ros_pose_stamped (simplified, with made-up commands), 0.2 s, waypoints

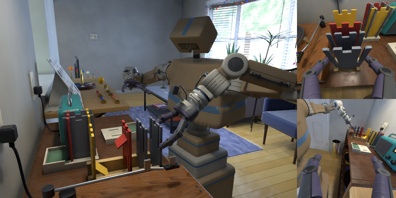R 315 -176 125, 22 95 -23, 97 -19 17, 126, tips 0 -74 146, 0 74 147. L 519 360 115, 77 -16 -62, -21 -98 0, 89, tips 0 56 146, 0 -50 147. Base. Camera 826 830 372, -49 -83 -25, -86 51 0
right_pose: {position: {x: 0.3145, y: -0.1757, z: 0.1252}, orientation: {x: -0.570, y: -0.536, z: -0.519, w: 0.343}}
right_gripper: {position: 0.1261}
right_thumb: {thumb_x: 0.0000, thumb_y: -0.0744, thumb_z: 0.1461}
right_index: {index_x: 0.0000, index_y: 0.0736, index_z: 0.1467}
left_pose: {position: {x: 0.5193, y: 0.3597, z: 0.1147}, orientation: {x: 0.894, y: -0.095, z: 0.436, w: 0.044}}
left_gripper: {position: 0.0887}
left_thumb: {thumb_x: 0.0000, thumb_y: 0.0555, thumb_z: 0.1465}
left_index: {index_x: 0.0000, index_y: -0.0498, index_z: 0.1469}
base: {forward: 0.0000, left: 0.0000, turn_left: 0.000}

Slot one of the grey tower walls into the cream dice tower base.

right_pose: {position: {x: 0.3146, y: -0.1759, z: 0.1248}, orientation: {x: -0.570, y: -0.536, z: -0.519, w: 0.343}}
left_pose: {position: {x: 0.5191, y: 0.3598, z: 0.1012}, orientation: {x: 0.894, y: -0.095, z: 0.436, w: 0.045}}
left_gripper: {position: 0.0719}
left_thumb: {thumb_x: 0.0000, thumb_y: 0.0503, thumb_z: 0.1465}
left_index: {index_x: 0.0000, index_y: -0.0438, index_z: 0.1469}
base: {forward: 0.0000, left: -0.0002, turn_left: 0.000}
